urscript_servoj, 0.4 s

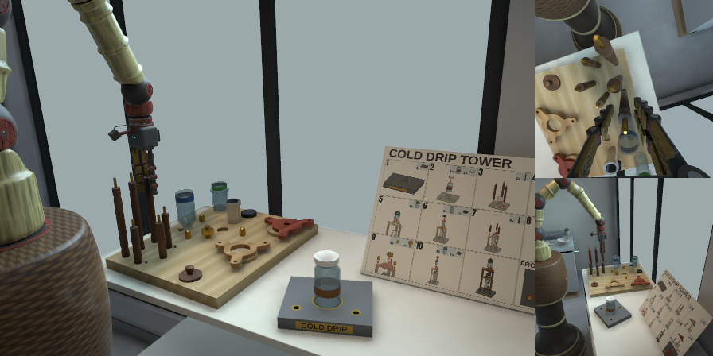R joints -30 13 34 99 1 33 29, 474 256 1007, 0 0 -100, 0 100 0, 42. Torso joints 338. Base. Camera -122 -916 1403, 64 71 -29, 73 -68 -4
servoj([-0.5187, 0.2243, 0.5992, 1.7301, 0.0098, 0.5817, 0.5148])
rq_move(174)
set_torso([0.338])
set_base([0.000, 0.000, 0.0000])

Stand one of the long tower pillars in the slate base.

servoj([-0.5180, 0.2487, 0.5927, 1.7407, 0.0140, 0.5481, 0.5097])
rq_move(230)
